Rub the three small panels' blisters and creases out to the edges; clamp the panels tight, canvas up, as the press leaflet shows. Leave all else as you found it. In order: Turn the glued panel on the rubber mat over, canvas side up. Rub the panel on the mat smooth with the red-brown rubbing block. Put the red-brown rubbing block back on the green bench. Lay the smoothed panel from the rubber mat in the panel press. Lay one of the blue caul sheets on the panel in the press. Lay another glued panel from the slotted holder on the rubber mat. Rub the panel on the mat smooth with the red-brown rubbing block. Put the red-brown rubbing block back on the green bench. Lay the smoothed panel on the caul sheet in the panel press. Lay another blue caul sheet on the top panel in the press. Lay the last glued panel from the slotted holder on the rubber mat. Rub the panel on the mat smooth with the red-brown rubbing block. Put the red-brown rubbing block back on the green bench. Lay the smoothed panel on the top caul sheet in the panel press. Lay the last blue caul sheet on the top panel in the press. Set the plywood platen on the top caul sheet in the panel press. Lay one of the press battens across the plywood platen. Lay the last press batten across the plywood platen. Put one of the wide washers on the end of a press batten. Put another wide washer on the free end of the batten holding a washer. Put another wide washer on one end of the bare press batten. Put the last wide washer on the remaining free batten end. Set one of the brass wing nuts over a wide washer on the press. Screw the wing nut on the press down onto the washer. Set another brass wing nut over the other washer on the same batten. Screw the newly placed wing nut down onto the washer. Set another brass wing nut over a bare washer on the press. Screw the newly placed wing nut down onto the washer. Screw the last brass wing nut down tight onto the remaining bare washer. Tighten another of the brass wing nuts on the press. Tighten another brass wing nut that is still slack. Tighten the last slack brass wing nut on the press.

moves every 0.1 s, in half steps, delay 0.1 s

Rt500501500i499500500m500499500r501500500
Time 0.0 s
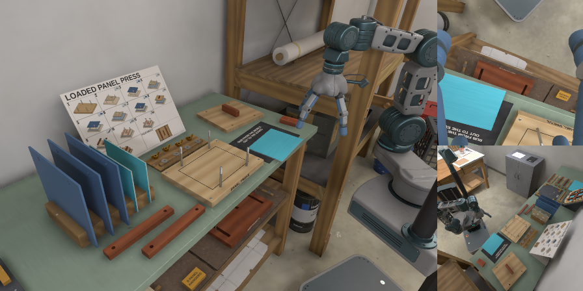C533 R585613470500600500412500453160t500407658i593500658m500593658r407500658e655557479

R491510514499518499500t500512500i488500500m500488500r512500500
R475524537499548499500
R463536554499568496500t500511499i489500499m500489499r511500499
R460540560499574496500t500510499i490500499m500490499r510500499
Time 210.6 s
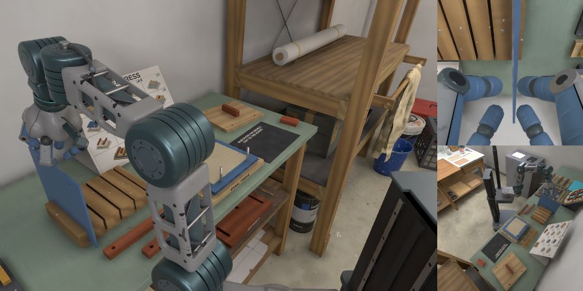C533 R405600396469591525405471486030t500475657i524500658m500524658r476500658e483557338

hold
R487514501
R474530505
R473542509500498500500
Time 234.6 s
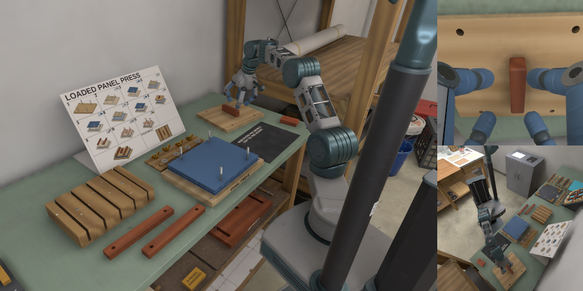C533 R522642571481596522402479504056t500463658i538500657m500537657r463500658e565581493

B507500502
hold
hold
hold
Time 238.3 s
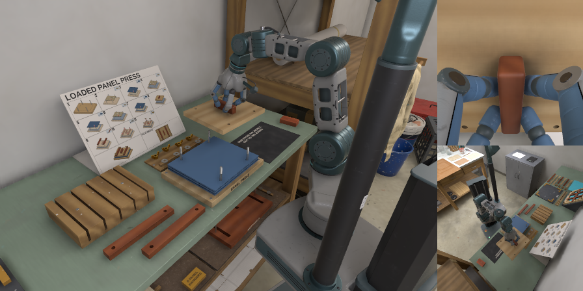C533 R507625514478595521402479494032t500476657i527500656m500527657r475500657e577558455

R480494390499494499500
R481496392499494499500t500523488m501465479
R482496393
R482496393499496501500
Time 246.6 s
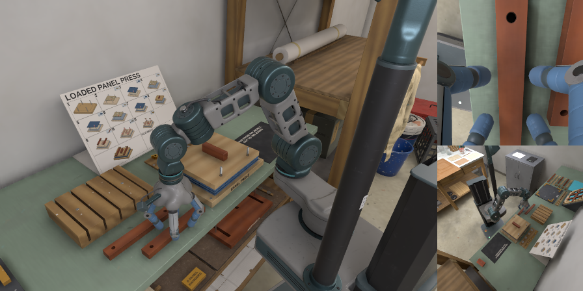C533 R472660396500600500488500599060t500461657i540500657m500540657r460500657e530565426

Rt500511500i489500500m500488500r511500500
Rt500502499i495500498m500494498r506500498
Rt500511494i481500491m500481491r519500491
Rt500519489i468500482m500469482r532500482
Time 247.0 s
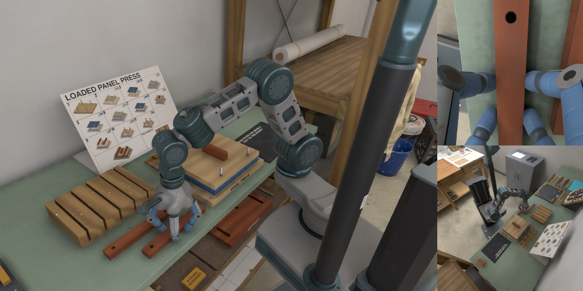C533 R472662396500600500488500599045t500468657i533500658m500532658r468500658e530566426

R500500500t500522489i467500481m500467481r534500480
Rt500520490i468500483m500468482r533500481
Ri469500483r532500482
hold
Rt500519491
R501484501
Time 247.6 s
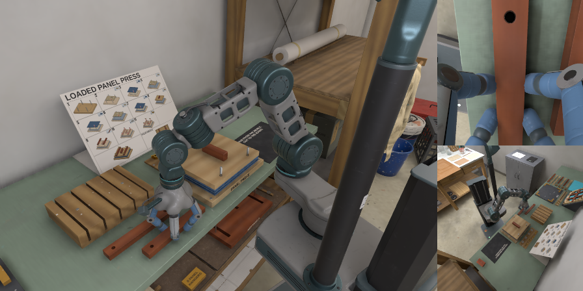C533 R471662396500600500488500599041t500470655i530500656m500530656r470500656e530566426

R501456504500498500500
R509428522500488500500
R523410547500474500500
R534410575500462500500
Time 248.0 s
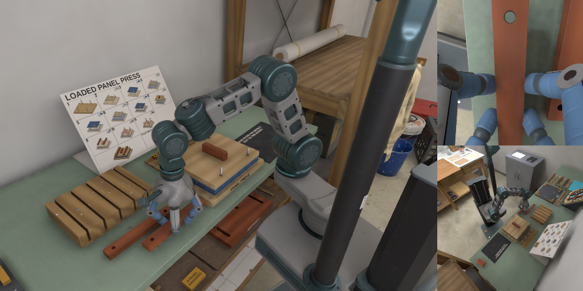C533 R473651399500600500482500598041t500470655i530500656m500530656r470500656e536562430

R542422595500452500500
R547442606500444500500
R553458615501440499500
R556466621501436499500
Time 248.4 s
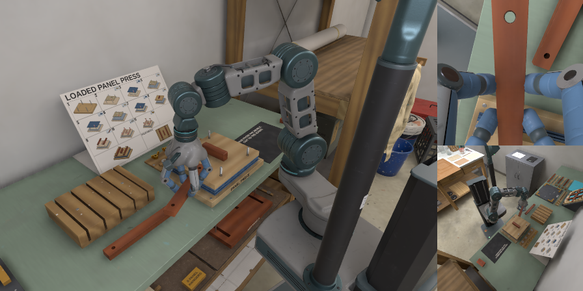C533 R482636419499600499448500586041t500470655i530500656m500530656r470500656e552558440

R557472622501436499500
R558480624501434499500
R557488625501434499500
R558494626501434499500
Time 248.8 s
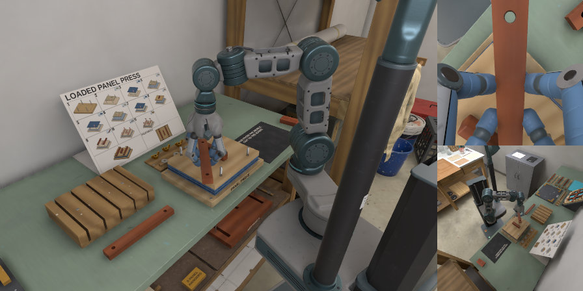C533 R492631441499600499418500557041t500470655i530500656m500530656r470500656e564557445

R558498626501434499500
R557504625501434499500
R557510625501434499500
R545510598500450500500
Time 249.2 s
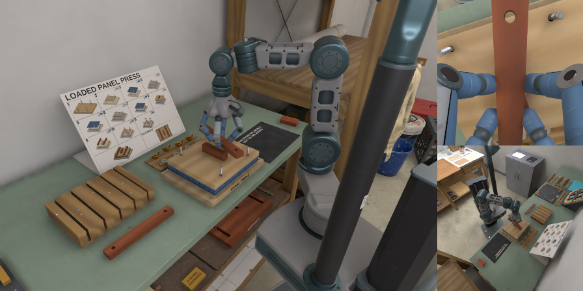C533 R505631471500600499400500506041t500470655i530500656m500530656r470500656e573557450

R522506550501474501500
R504502513
hold
R500500500501502499500
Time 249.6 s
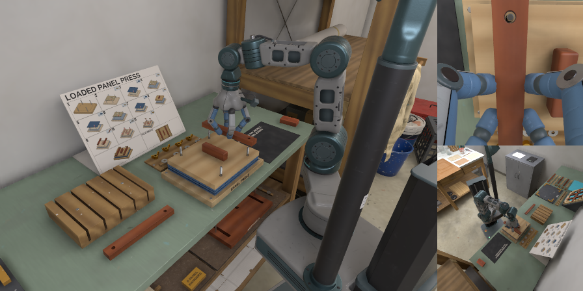C533 R509632480499600499401499488041t500470655i530500656m500530656r470500656e575557451

hold
hold
R500512500501500501500
R500522500500502503500
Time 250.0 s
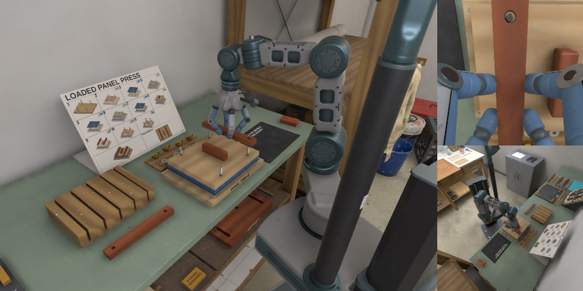C533 R509632481500600500401500489041t500470655i530500656m500530656r470500656e574557451

R500516500
hold
hold
R503500500t500519492i469499483m500468482r533499481
R503504500
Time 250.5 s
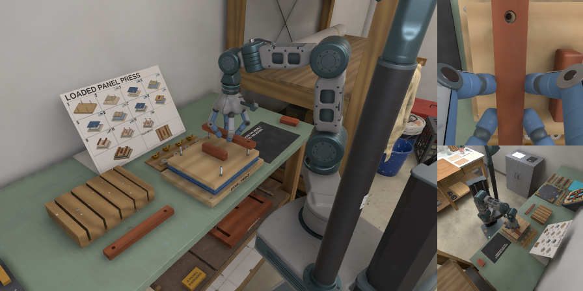C533 R509635481499600500401499490041t500470655i530500656m500530656r470500656e575557451

R500510500
R500512500
R500512500
R500510500
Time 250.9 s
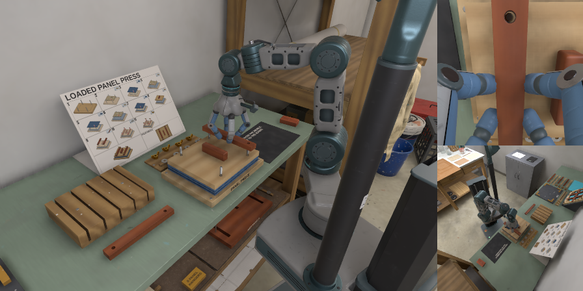C533 R510637481499600499401499490041t500470655i530500656m500530656r470500656e574557451

R500510500
R501512501
R503512500
R501510499500500503500
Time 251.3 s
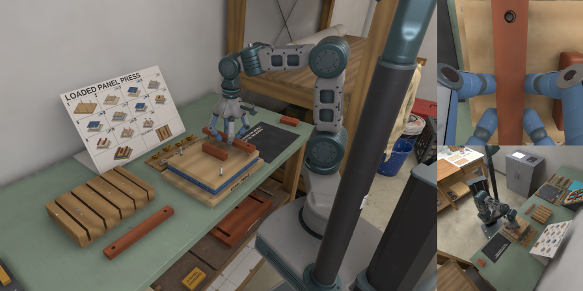C533 R510640481499600500400499490041t500470655i530500656m500530656r470500656e574557451

R500510500
R500510500
R500512500
R500512500
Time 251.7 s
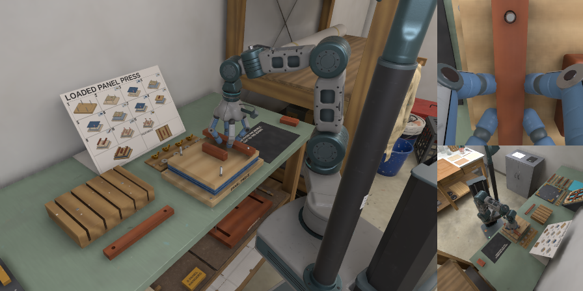C533 R510642481497600499401497490041t500470655i530500656m500530656r470500656e574557451

R501510501
R501510501
R500510500
R500510500
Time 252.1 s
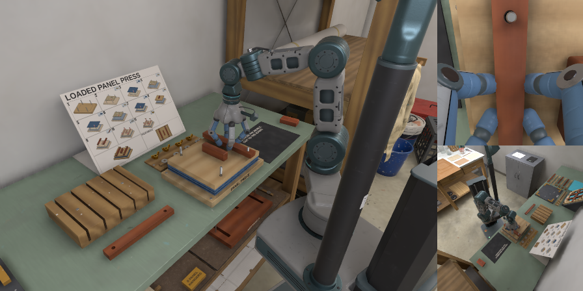C533 R510644481498600499401497490041t500470655i530500656m500530656r470500656e573557452

R500506500
hold
R500500500
Rt500518492i469499483r533499481
Ri469499483r533499481
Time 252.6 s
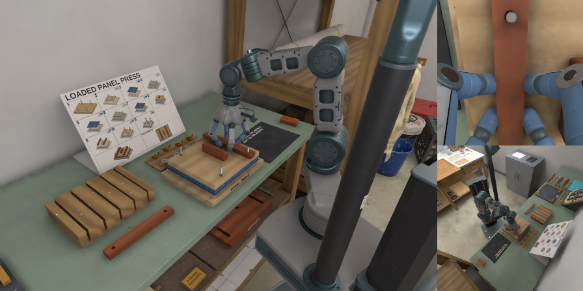C533 R510645481498600499401498490041t500470655i530500656m500530656r470500656e573557452

Ri469499483r533499481
Ri469499483r533499481
Ri469499483r533499481
Rt500510496i482499492m500481491r519499491
R500498500t500501499i498500499m500498499r502500499
Rt500498500i502500500m500502500r498500500
Rt500496500i504500500m500504500r496500500
R500486500t500492500i508500500m500508500r491500500
R500458500t500490501i509500500m500509500r490500500
R491438487501492499500t500493502i507500501
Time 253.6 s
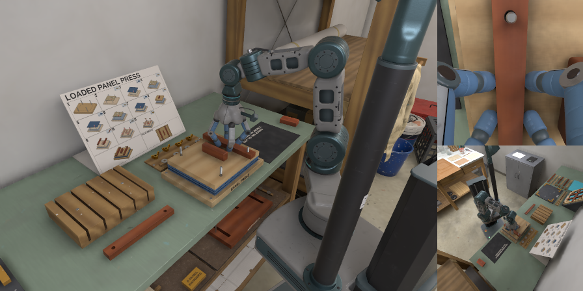C533 R510643481498600499401498490054t500463656i537500656m500537657r464500657e574557451

R473442462500480497500m500504501r496500501
R453458435500466497500m500501501
R434480412500454500500
R424496396500446500500
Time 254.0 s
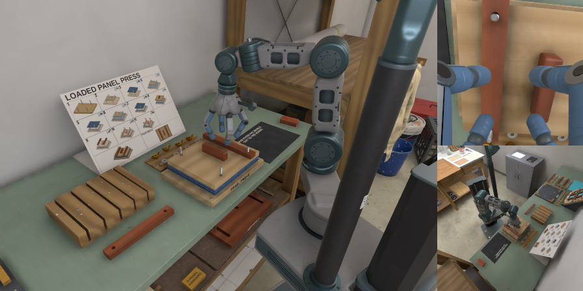C533 R503632471499600500404499473065t500458658i542500657m500542657r458500658e571557449

R420508391501444499500
R421516393501444499500
R421524393500444500500
R423528394499444501500
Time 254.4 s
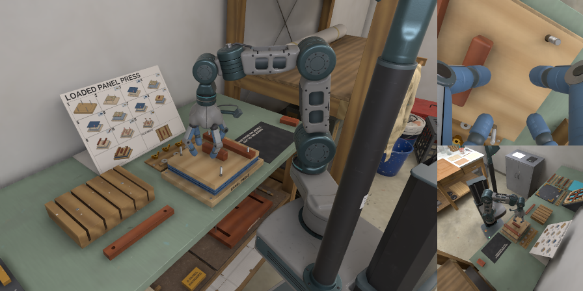C533 R487634448500600500423500437065t500458658i542500657m500542658r458500658e556558445

R423530394499444501500
R423530394500446500500
R423532394500446500500
R423532394500446500500
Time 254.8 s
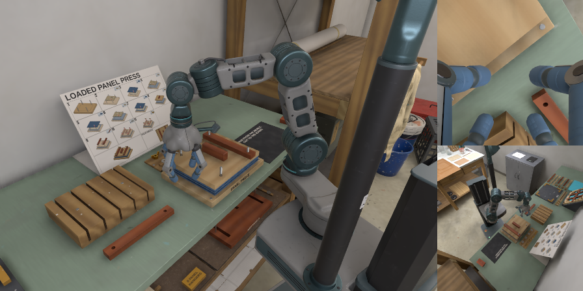C533 R470640425500600500454500411065t500458658i542500657m500542658r458500658e537561437

R424530396499444501500
R423530394499444501500e414536443
R423530394500446503500e414546438
R438526416501456501500e432540445
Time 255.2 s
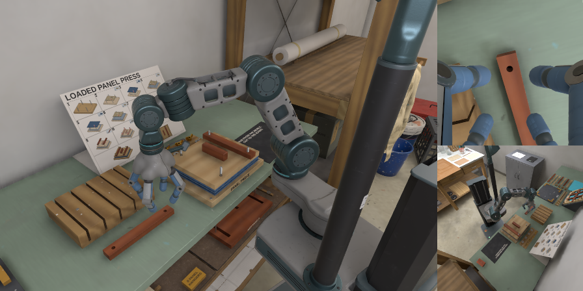C533 R454647403501600500494500400065t500458658i542500657m500542658r458500658e518569425

R467514456e466518469
R490502490499494501500
hold
hold
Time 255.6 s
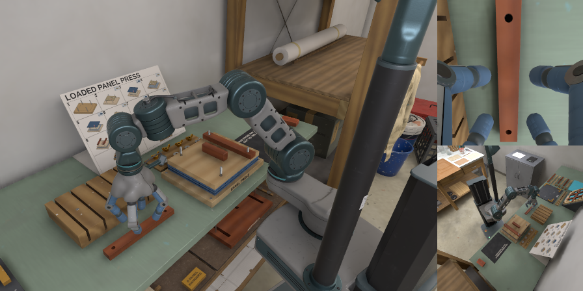C533 R448650394501600500509500400065t500458658i542500657m500542658r458500658e514572420

hold
hold
hold
R501498501
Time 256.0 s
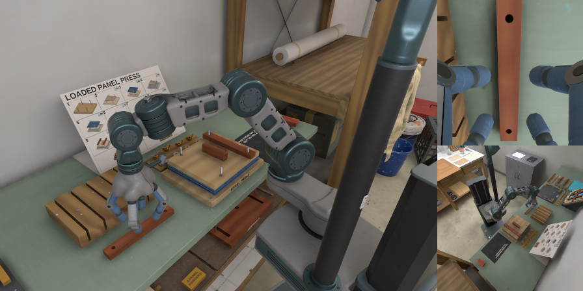C533 R448649394500600500509500400065t500458658i542500657m500542658r458500658e514571421

hold
R501500501
hold
hold
R497522500
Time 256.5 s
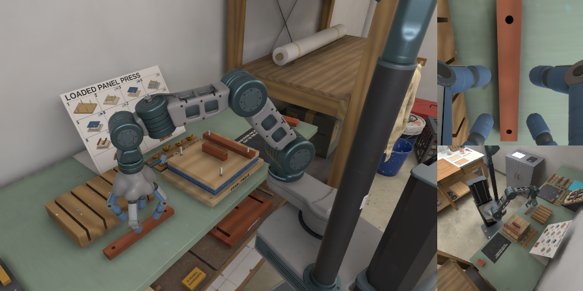C533 R448649394500600500509500400065t500458658i542500657m500542658r458500658e514571421

R493544498
R496554498
R499548499t500506500i495500500m500494500r506500500
R500534500t500512500i489500500m500488500r513500500
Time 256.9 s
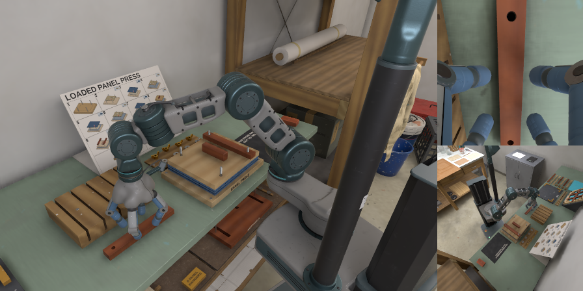C533 R447657394501600500509500400065t500458658i542500657m500542658r458500658e512573420

R500520500t500512500i489500500m500488500
R500508500t500511500i489500500m500489500r512500500
Rt500501499i499500500m500498499r502500499
Rt500509496i487500495m500485494r515500494
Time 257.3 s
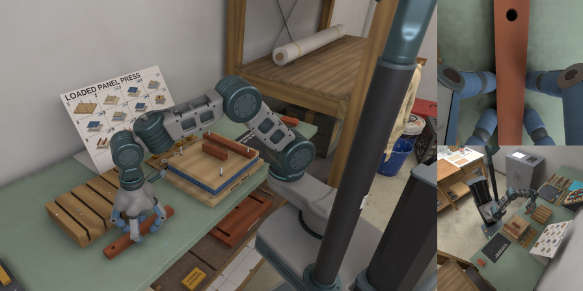C533 R447661394500600500509500400044t500469658i533500658m500532659r468500659e511575420

Rt500518491i473500487m500472486r528500486
Rt500524488i465500481m500464480r536500480
Ri465500481m500464480r535500480
hold
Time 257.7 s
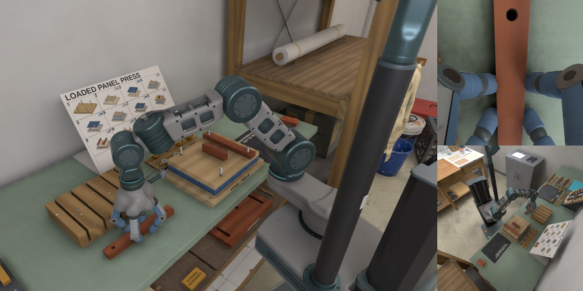C533 R447662394500600500509500400040t500471656i531500657m500530657r470500657e511575420

hold
R501474501500502500500
R505450509500508500500
R522436532501526501500
R539436556500546500500
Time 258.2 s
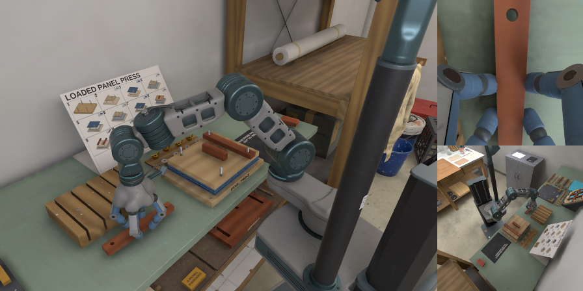C533 R448657395500600500506500400040t500471656i531500657m500530657r470500657e513573421

R553438574500562500500
R560444584500570500500
R561454588500572500500
R562460590499572499500
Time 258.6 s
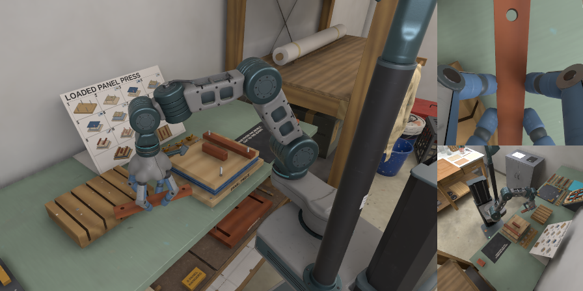C533 R457644409499600500466500406040t500471656i531500657m500530657r470500657e526565430

R564462591499572499500
R563462594500572497500
R565462595500572497500
R566466597501572499500
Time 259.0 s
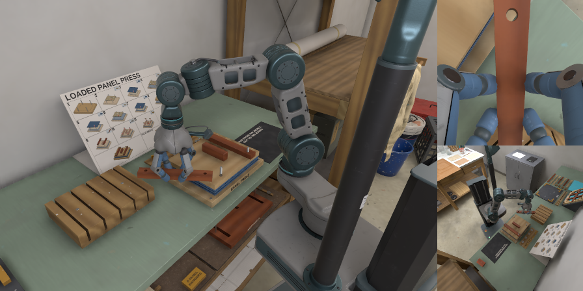C533 R472635431499600500419499442040t500471656i531500657m500530657r470500657e545559441

R568480598500570500500
R564492591500566500500
R541498558500542497500
hold
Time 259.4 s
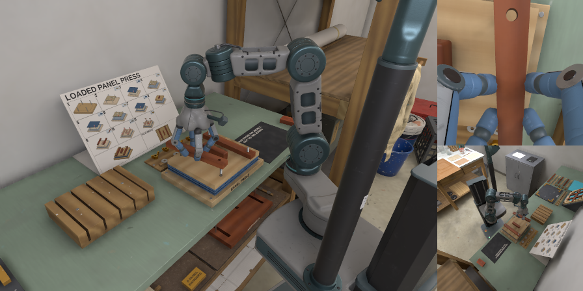C533 R485631451499600500401499487040t500471656i531500657m500530657r470500657e558557446

hold
R497500500
hold
R500504500
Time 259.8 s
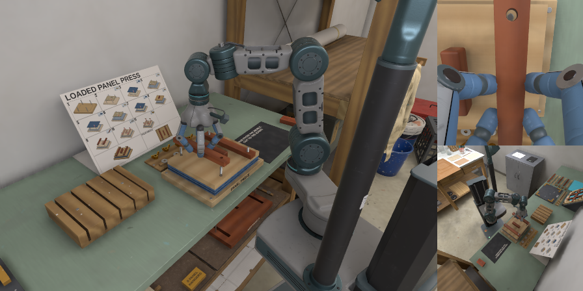C533 R486631452500600500401500489040t500471656i531500657m500530657r470500657e557557446

R500510500
R500514500
R500516500
R500512500
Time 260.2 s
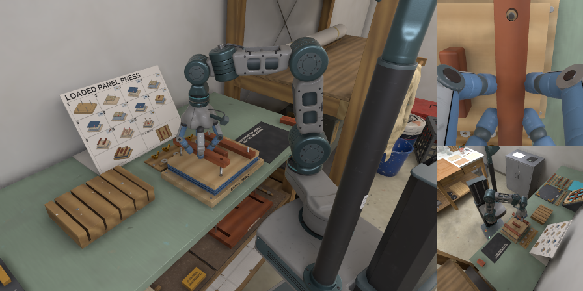C533 R486634452500600500401500489040t500471656i531500657m500530657r470500657e557557446

R501506499500502500500
hold
hold
Rt500521490i465501480m501464479
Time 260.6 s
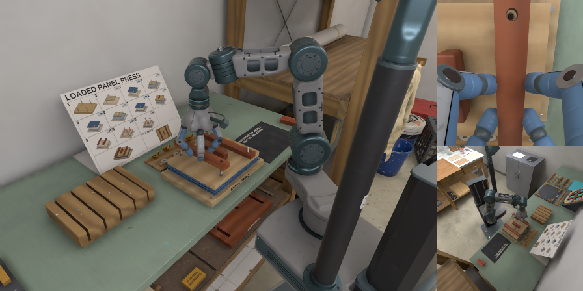C533 R486635452500600500401500490040t500471656i531500657m500530657r470500657e557557446

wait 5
R500502500
R500506500
R500510500
R500512500
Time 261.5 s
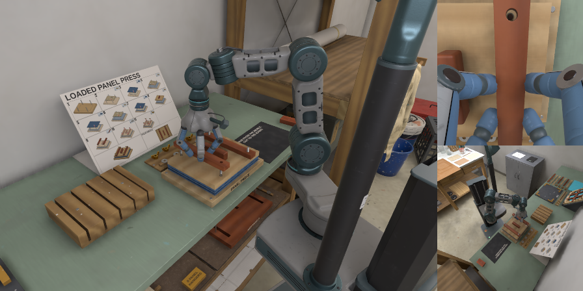C533 R486636452500600500401500490040t500471656i531500656m500530657r470500657e556557446

R500512500
R500512500
R500510500
R500510500
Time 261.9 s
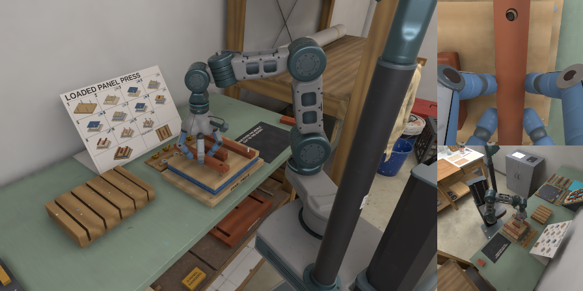C533 R486639452501600500401501490040t500471656i531500656m500530657r470500657e556558446

R500512500
R500512500
R500510500
R500510500
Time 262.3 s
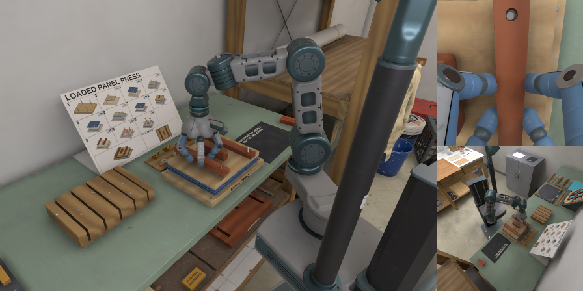C533 R486641452500600500401500490040t500471656i531500656m500530657r470500657e555558446

R500512500
R500512500
R500512500
R500510500
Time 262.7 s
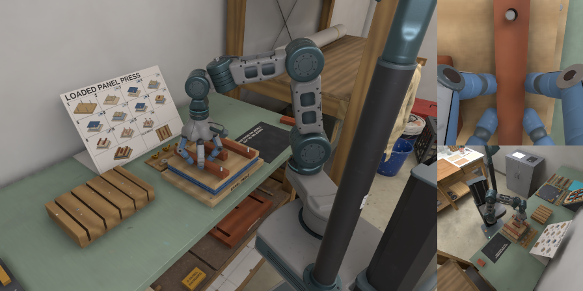C533 R486644452500600500401500490040t500471656i531500656m500530657r470500657e555558446

R500510500
hold
R500500500
hold
hold
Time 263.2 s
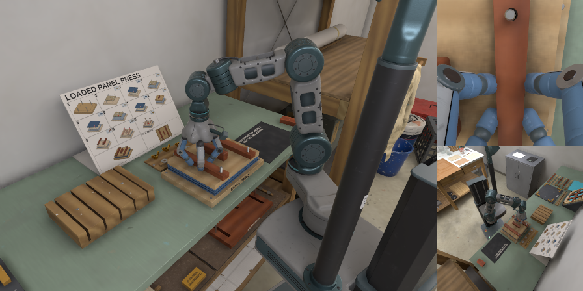C533 R486645452500600500401500490040t500471656i531500656m500530657r470500657e554558446

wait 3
Rt500519492i467501482m501466481r533501482
Rt500510497i483501493m501483493r517501493
R501498499t500499500i501500500m500501500r499500500
Rt500498500i502500500m500502500r498500500
Rt500496500i504500500m500504500r496500500
Rt500491500i509500500m500509500r490500500
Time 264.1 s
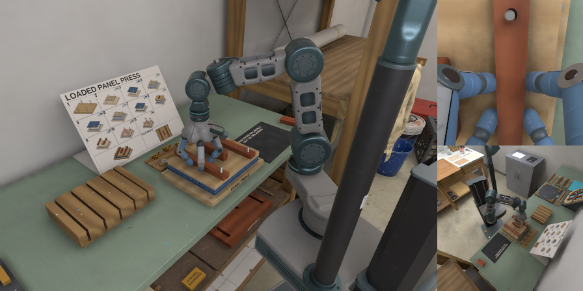C533 R486645451500600500401500490044t500469657i533500657m500532657r468500657e555558446

Rt500489500i511500500m500511500r489500500
Ri508500500m500508500
Rt500497500i502500500m500503500r497500500
hold
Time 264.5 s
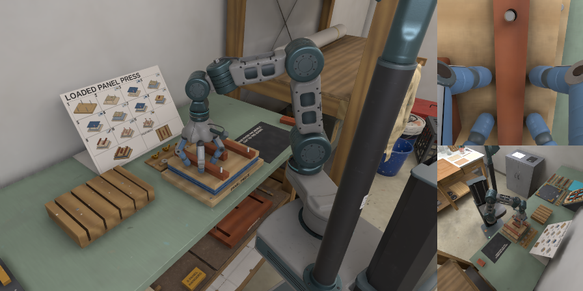C533 R486644451500600500401500490065t500458657i543500657m500542657r458500657e555558446

R499484501
R499456501t500500501
R490442507500498500500t500510501i490500501m500489500r512500500
R474446516t500511500i489500500m500488500
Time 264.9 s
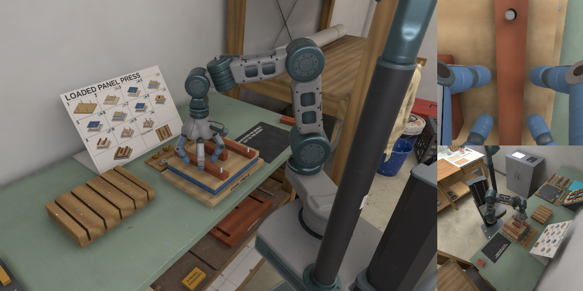C533 R486639452500600500401500490065t500458657i542500657m500542657r458500657e555558446

R451462530t500513500i489500500m500488500r512500500
R429476544t500502500i495500500m500495500r504500500
R418488553t500507498i490500497m500490497r510500497
R412496555t500505500i496500500m500496500r505500500
